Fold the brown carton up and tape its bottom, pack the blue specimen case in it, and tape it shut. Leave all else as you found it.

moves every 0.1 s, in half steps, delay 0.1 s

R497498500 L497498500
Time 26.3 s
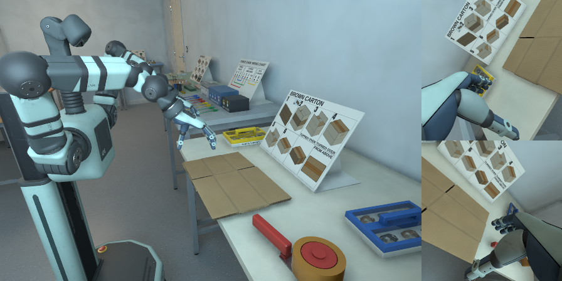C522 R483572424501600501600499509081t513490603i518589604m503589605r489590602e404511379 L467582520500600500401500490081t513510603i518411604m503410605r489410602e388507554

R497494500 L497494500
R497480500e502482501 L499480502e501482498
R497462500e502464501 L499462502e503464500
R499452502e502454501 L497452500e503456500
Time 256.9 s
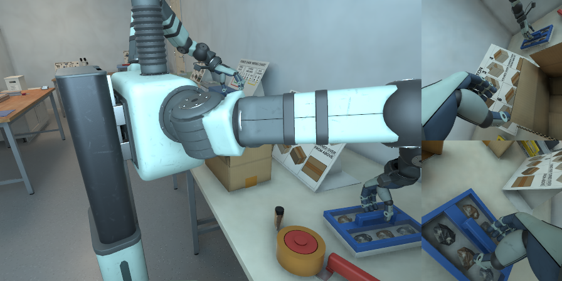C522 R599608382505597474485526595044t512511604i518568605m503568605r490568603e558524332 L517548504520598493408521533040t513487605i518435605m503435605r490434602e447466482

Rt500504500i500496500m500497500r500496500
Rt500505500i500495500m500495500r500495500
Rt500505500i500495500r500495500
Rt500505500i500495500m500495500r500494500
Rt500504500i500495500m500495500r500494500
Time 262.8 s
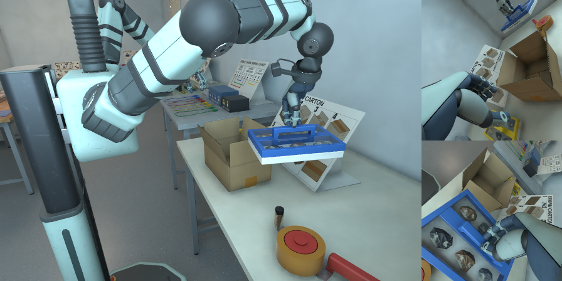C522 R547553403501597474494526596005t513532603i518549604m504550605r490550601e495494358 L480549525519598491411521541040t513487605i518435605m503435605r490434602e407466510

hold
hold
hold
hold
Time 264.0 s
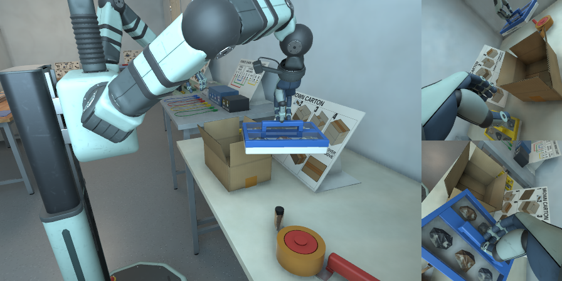C522 R542552416496597474514526596005t513532603i518549604m504551605r490550601e496495358 L479548525519598491411521541040t513487605i518435605m503435605r490434602e407466510

R471496576500536500500
R471498576500536500500
R471498576501536498500
R471498576501536498500
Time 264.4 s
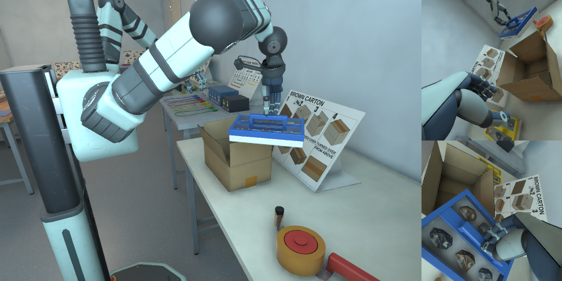C522 R536552433489597476538526589005t512532603i518549604m504550605r490550601e498493365 L479548525519598491411521541040t513487605i518435605m503435605r490434602e407466510

R469498574500534500500e510494562
R469498574498536499500
R472498574500536500500
R472496574501536498500
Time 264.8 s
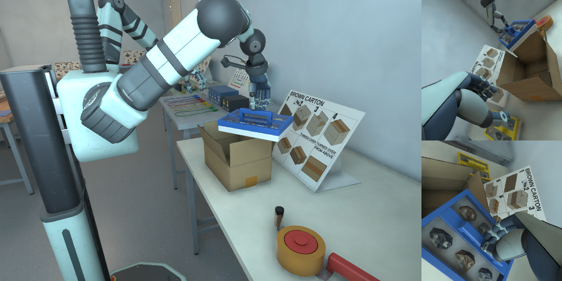C522 R530552449484597480561526575005t512532603i518549604m504550605r490550601e499491377 L479548525519598491411521541040t513487605i518435605m503435605r490434602e407466509

R472498571500536500500
R472498571500536500500e480482586
R471498573501536498500e473484588
R473496570500534497500e469488587
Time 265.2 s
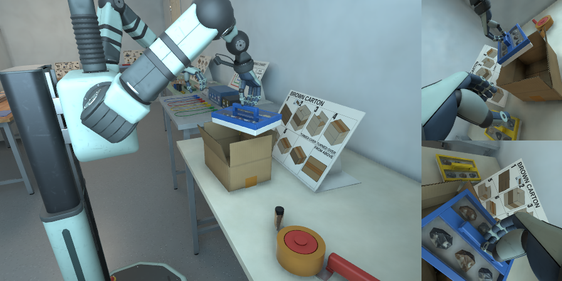C522 R524552466479597485578526556005t512532603i518549604m504551605r490550601e496488394 L479548525519598491411521541040t513487605i518435605m503435605r490434602e407466509

R478496555500528500500e466490574
R483496538500520500500
R490498518501510498500
hold
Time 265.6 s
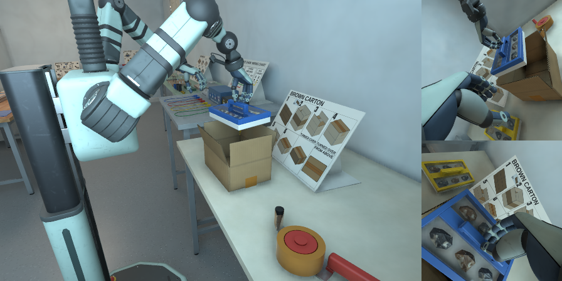C522 R519552478477597489587526541005t512532603i518549604m504551605r490550601e490486409 L479549526519598491411521541040t513487605i518435605m503435605r490434602e407466510

hold
hold
hold
R498496499
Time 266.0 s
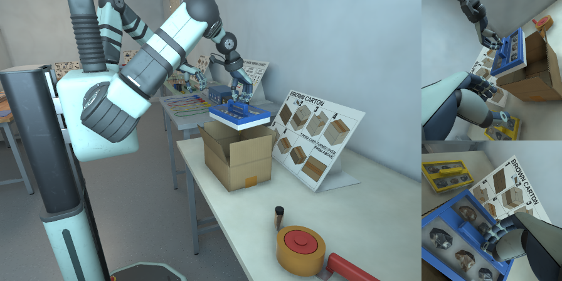C522 R520552478477597489588526541005t512532603i518549604m504551605r490550601e490486410 L479548525519598491411521541040t513487605i518435605m503435605r490434602e407466510

R495500496500506500500
R491508492500514500500
R491522489500516500500e495498506
R494540492500510500500e501504508
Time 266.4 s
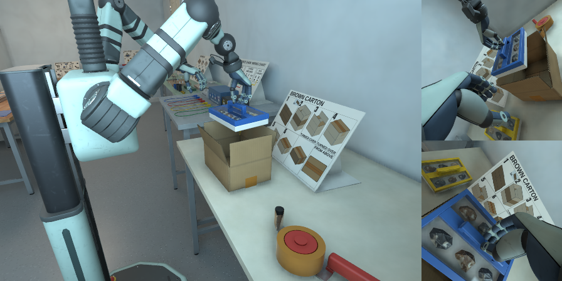C522 R519554477476597491590526535005t512532603i518549604m504550605r490550601e490486411 L479548526519598491411521541040t513487605i518435605m503435605r490434602e407466510

R497552495
R500556497
R500556497
R500558497
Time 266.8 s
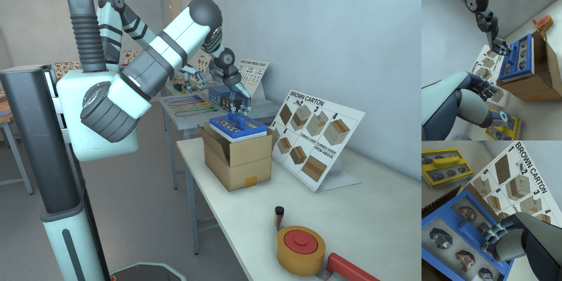C522 R518566477476597491591526533005t512532603i518549604m504551605r490550601e491488411 L479548526519598491411521541040t513487605i518435605m503435605r490434602e407466510

R500556497
R497556497
R497550497
R500538497
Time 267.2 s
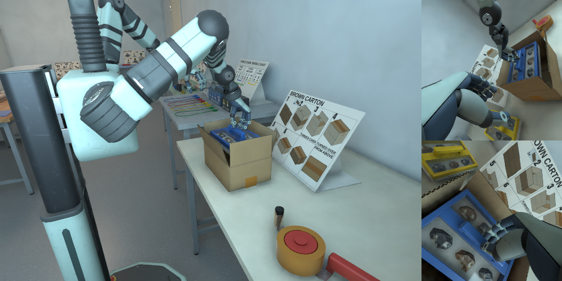C522 R518579477475597491591526533005t512532603i518549604m504551605r490550601e495494413 L479548526519598491411521541040t513487605i518435605m503435605r490434602e407466510

R500522497
hold
hold
R498496496
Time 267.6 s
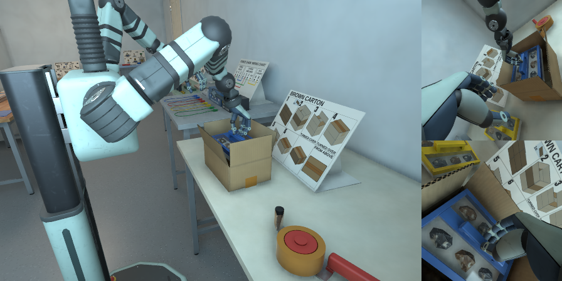C522 R518583477476597491591526533005t512532603i518549604m504551605r490550601e497498415 L479548526519598491411521541040t513487605i518435605m503435605r490434602e407466510

hold
R498506496
R497520497
R497538497
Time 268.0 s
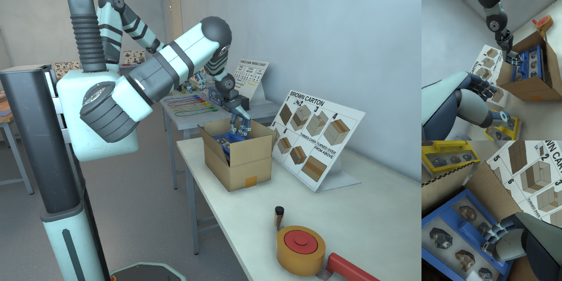C522 R518585477476597491591526533005t512532603i518549604m504551605r490550601e497498415 L479548526519598491411521541040t513487605i518435605m503435605r490434602e407466510

R497556497
R495562496
R495556496
R497544497e512536511
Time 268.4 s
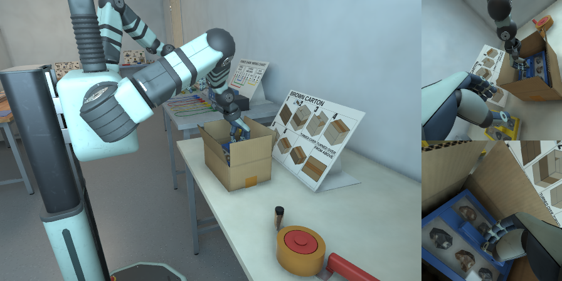C522 R518597477476597491591526533005t512532603i518549604m504551605r490550601e499504417 L479548526519598491411521541040t513487605i518435605m503435605r490434602e407466510

R500530497
R500520497
R500516497
R498514499
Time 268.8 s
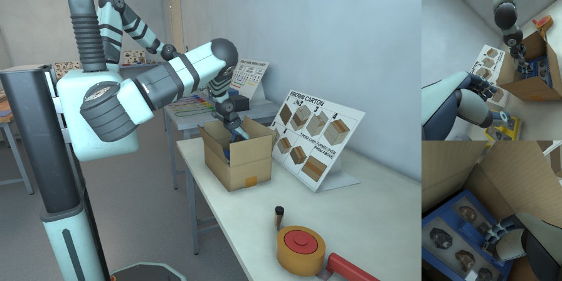C522 R517604477476597491591526533005t512532603i518549604m504551605r490550601e501510419 L479548526519598491411521541040t513487605i518435605m503435605r490434602e407466510

R500510497t504527487m500489496
R498512496
hold
hold
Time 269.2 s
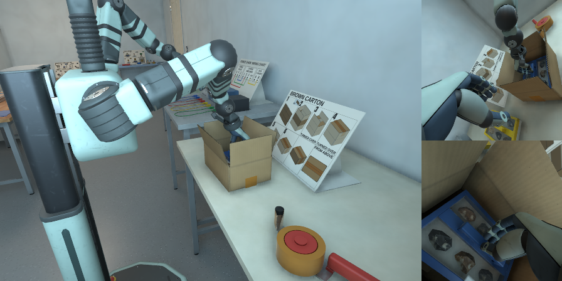C522 R518605477476597492591525532005t512532604i518548604m503550605r490550601e501511419 L478548525519598491411521541040t513487605i518435605m503435605r490434602e407466510

R501498498500500500500
hold
hold
hold
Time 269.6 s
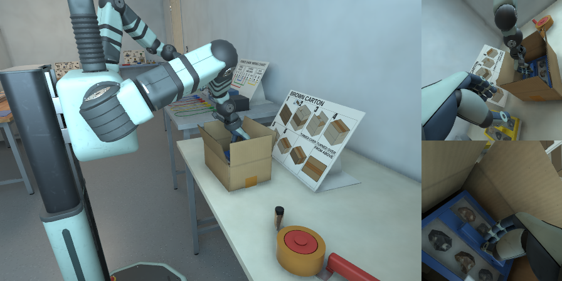C522 R518605477476597492591526532004t512532604i518548604m503550606r490550601e501511419 L479549526519598491411521541040t513487605i518435605m503435605r490434602e407466510

R497496497
hold
hold
R500496497
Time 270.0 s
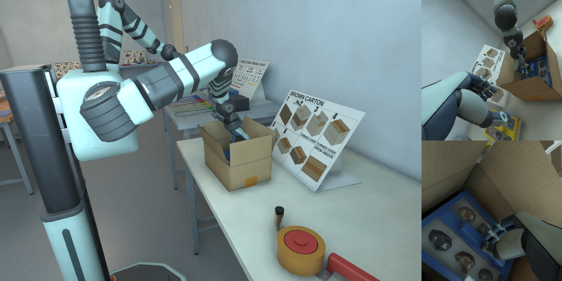C522 R518605477476597492591526532004t512532604i518548604m503550606r490550601e501510419 L479548526519598491411521541040t513487605i518435605m503435605r490434602e407466510

hold
R500498497t504523488i499490496m501492496r501500500
Rt502508496i500500499m501501498r500506501
Rt501488500i500513501m500513500r500513501
Rt501481501i500514501m500510500
Rt500477501i500516501m500513500r500510500
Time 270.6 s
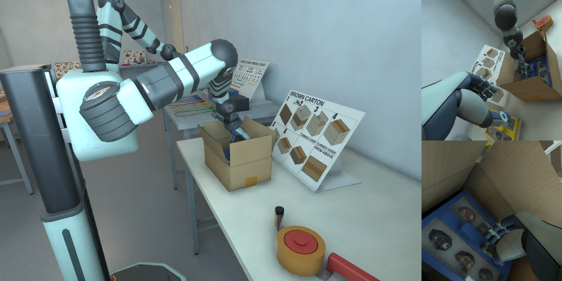C522 R518604477476597492591525532014t513529603i518555605m503556605r490558602e501510419 L479548526519598491411521541040t513487605i518435605m503435605r490434602e407466510

Rt500486500i500508500r500506500
Rt500495500m500504500
hold
Rt500501500
Rt500501500
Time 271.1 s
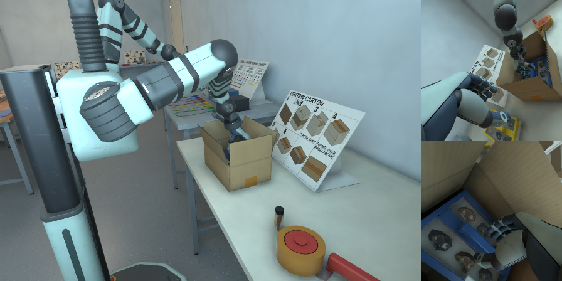C522 R518605477476597492591526532040t513513604i518566605m503565605r490566602e501510419 L479548526519598491411521541040t513487605i518435605m503435605r490434602e407466510

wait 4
R498500496
hold
hold
R500498497
hold
hold
R498492496
R497484495
R498462496
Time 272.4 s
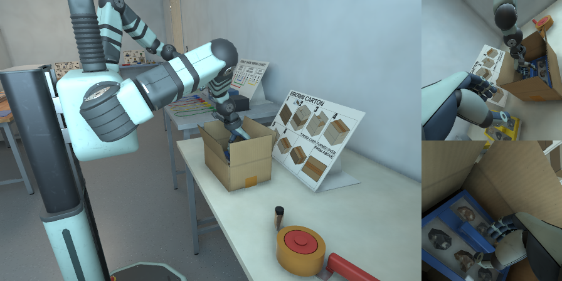C522 R518604476476597492591526532040t513513604i518566605m503565605r490566602e501510419 L479548526519598491411521541040t513487605i518435605m503435605r490434602e407466510

R500438497
R501420498
R501412498
R503402500
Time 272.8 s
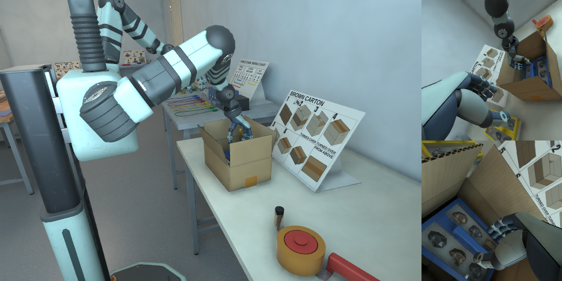C522 R518590477476597492591525533040t513513604i518566605m503565605r490566602e499502416 L479548526519598491411521541040t513487605i518435605m503435605r490434602e407466510

R504396498t500502500i500498500m500498500r500498500
R505404494500496500500t500505500i500495500m500494500r500495500
R506422490504490498500t500509500i500492500m500491500r500492500e490470472 L501500496500502500500e518502497
R507450480508480497500t500511500i500490500m500489500r500490500 L513504488498508499500e538506499
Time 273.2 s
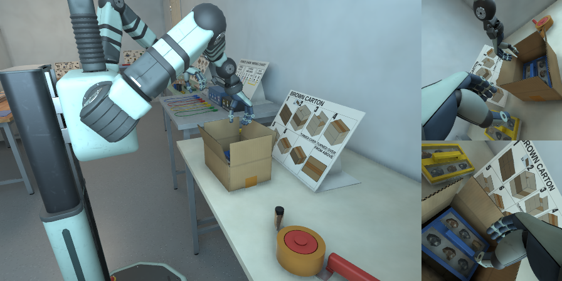C522 R520569476476597492590525535034t513515604i518563605m503562606r490563602e494491412 L479548526519598491412521542040t513487605i518435605m503435605r490434602e407466510

R509478468511472494500t500510500i500489500m500489500r500489500 L530510478497514497500e555512504
R510494464514468493500t500510500i500490500m500494500r500490500 L545518467495522496500e567522514
R510498464515466492500t500502500i500495500m500495499r500495500 L556524461497530495500
R508500464515464492500t500503500i500496500r500497500 L561526458495534493500
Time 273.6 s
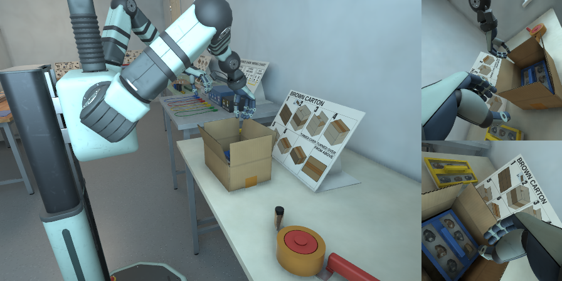C522 R522565470483598496582517555011t513527604i518551605m503551606r490551602e496489398 L486552520519597486418524553040t513487605i518435605m503435605r490434602e418468510

R506500466517464493500 L561524458495534493500
R508500464517464493500t501511497i500494498m500497499 L561524458495534493500
R509500463515466492500t500501500i500499500m500499500r500499500 L561524458495532493500e556556536
R509500463515466492500t500504499i500497499 L562524456494532495500
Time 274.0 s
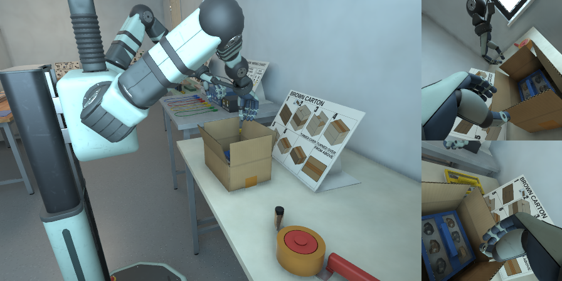C522 R525565463489599504565504576002t513532603i518546605m503548605r490549602e500492381 L500558511519596478436529571040t513487605i518435605m503435605r490434602e431477517

R508500464517464493500t501510496i499494498m500497499 L560524459495532493500
R508500464517464493500t500499500i500501500m500501500 L549520469495526493500
R508500464515466492500t499496502i500504501m500501501 L534514477495518496500
R508498464516466490500m500502501 L516506488498510499500
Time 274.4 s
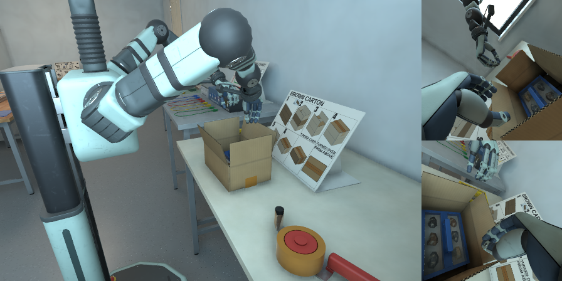C522 R527565456493599513544491589000t513535603i517545604m503547604r490549602e501499364 L513563503516594470453534582040t513487605i518435605m503435605r490434602e443490523

R508500464517464493500 L502500494
R508500464517464493500
R509500465515464492500
R510500464515464492500
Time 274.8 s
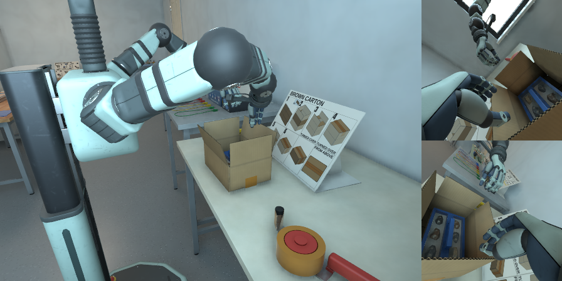C522 R529565448494597523519478596005t512530605i518548605m503548605r490549602e500506353 L514563502516594470456534583040t513487605i518435605m503435605r490434602e445493523

R512500465515464492500
R511500467515466492500
R508500467515468492500
R507500471514472493500
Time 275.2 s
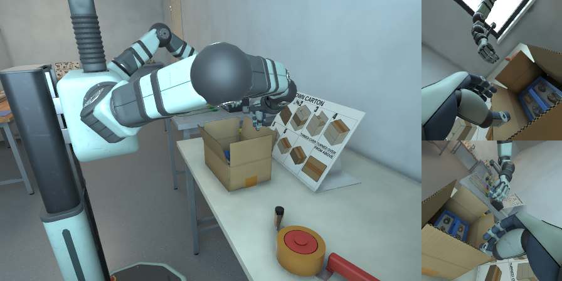C522 R532566441493594532492467594005t512530605i518548605m503548605r490549602e499511347 L514563502516594470456534583040t513487605i518435605m503435605r490434602e445493523

R504500480510480495500
R502498491504490498500
hold
hold
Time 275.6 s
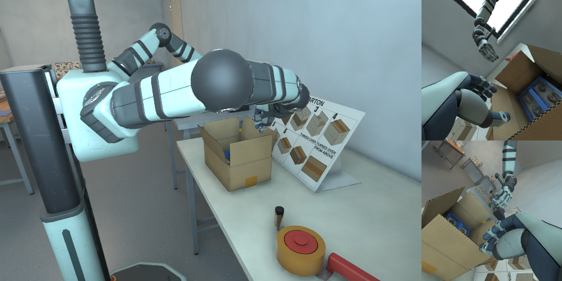C522 R533566438492593537479462590005t512530605i518548605m503548605r490549602e499513346 L514563502516594470456534583040t513487605i518435605m503435605r490434602e445493523

hold
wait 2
R496498502
L499500502
R496498502
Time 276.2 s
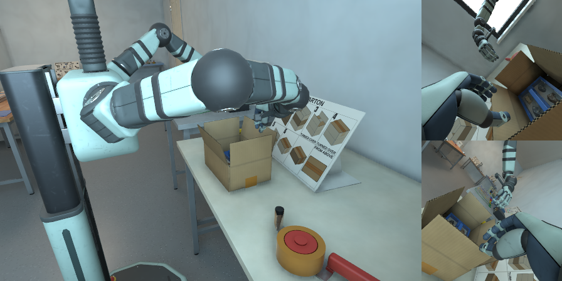C522 R533566438491593537479462590005t512530605i518548605m503548605r490549602e499513347 L514563502516594470456534583040t513487605i518435605m503435605r490434602e445493523

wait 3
Lt500501500i500497500m500499501
Lt499511500i500485498m500492500r500497500
Lt498527497i500471494m500479498r500485499
Lt500537489i500464488m500465491r500472495
